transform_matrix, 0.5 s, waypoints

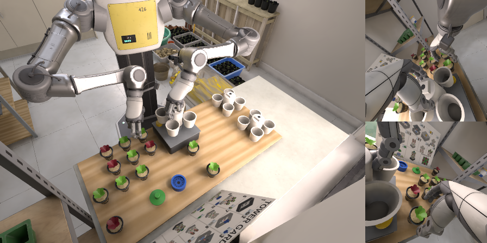R 531 -117 112, 0 1 -100, 89 -46 0, 75, tips 11 5 134, 26 96 136, 7 96 135, -11 43 71. L 555 43 189, 2 1 -100, -54 84 0, 55, tips 13 -15 134, 26 -86 135, 7 -87 136, -11 -47 60. Camera 1094 -166 795, -59 27 -76, 38 92 3
right matrix: 0.460 0.888 0.000 0.531 0.888 -0.460 0.008 -0.117 0.007 -0.004 -1.000 0.112; gripper: 0.075; thumb: 0.011 0.005 0.134; index: 0.026 0.096 0.136; middle: 0.007 0.096 0.135; ring: -0.011 0.043 0.071
left matrix: -0.841 -0.541 0.017 0.555 -0.541 0.841 0.010 0.043 -0.019 -0.001 -1.000 0.189; gripper: 0.055; thumb: 0.013 -0.015 0.134; index: 0.026 -0.086 0.135; middle: 0.007 -0.087 0.136; ring: -0.011 -0.047 0.060

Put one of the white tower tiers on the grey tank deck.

right matrix: 0.460 0.888 0.000 0.531 0.888 -0.460 0.007 -0.117 0.006 -0.003 -1.000 0.112; thumb: 0.011 0.006 0.134; middle: 0.007 0.097 0.135; ring: -0.011 0.044 0.071
left matrix: -0.841 -0.541 0.017 0.555 -0.541 0.841 0.010 0.042 -0.020 -0.001 -1.000 0.177; gripper: 0.041; thumb: 0.012 -0.027 0.133; index: 0.025 -0.081 0.135; middle: 0.008 -0.080 0.135
